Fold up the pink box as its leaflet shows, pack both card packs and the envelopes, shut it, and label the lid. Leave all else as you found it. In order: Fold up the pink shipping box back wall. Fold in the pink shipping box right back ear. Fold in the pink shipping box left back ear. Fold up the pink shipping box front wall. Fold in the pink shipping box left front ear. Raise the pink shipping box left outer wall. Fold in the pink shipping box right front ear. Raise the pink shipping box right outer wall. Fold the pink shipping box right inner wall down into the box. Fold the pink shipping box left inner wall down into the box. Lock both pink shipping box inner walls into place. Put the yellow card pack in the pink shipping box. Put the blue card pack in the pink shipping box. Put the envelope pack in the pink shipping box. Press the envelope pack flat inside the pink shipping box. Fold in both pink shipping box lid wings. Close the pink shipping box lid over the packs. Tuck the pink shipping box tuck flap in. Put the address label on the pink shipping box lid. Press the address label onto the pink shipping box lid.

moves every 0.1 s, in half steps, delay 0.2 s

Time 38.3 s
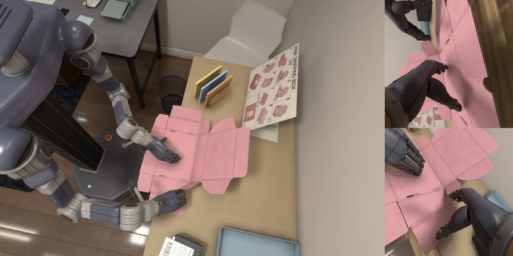C565 R492734276506600508592492539096t515488623i521606624m504606626r487607622l472604602e403726267 L492740332562570535457494590096t515512623i521392623m504394625r487393622l472396602e425732403

R500426518494480504500 L506448518478492516500i507498498
R499444552494474506500 L512452536476488520500i496498499
R499470580496470506500 L517464552478486524500i491499500
R501490592498468504500 L523472564480484526500i491499500
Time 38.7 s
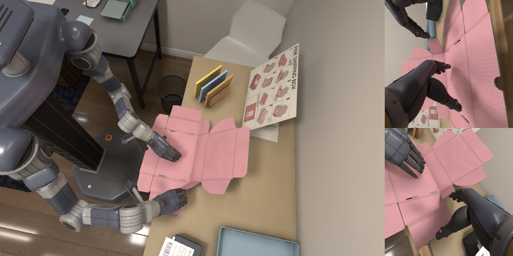C565 R493721277502600505587496549096t515488623i521606624m504606626r487607622l472604602e413718258 L493732334553581527453502588096t515512623i531395624m504394625r487393622l472396602e428732403

R505506588498468504500 L525476566482484526500
R509518580500468506500 L525476566482484524500
R513530568504468506500e528490508 L523478566482484526500
R517540556506470504500 L523478566482484526500
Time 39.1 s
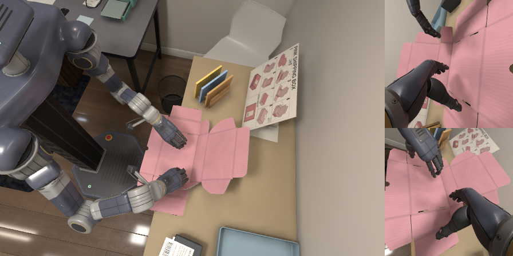C565 R494720296497600503573500569096t515488623i521606624m504606626r487607622l472604602e421716260 L497727347533593518442505581096t515512623i522394624m504394625r487393622l472396602e431731405

R521546550506470504500 L525478564482486526500
R521548550506470506500 L525480564482486526500
R521548548506470506500 L529480562484482526500
R521548544506472504500 L535480558484480524500
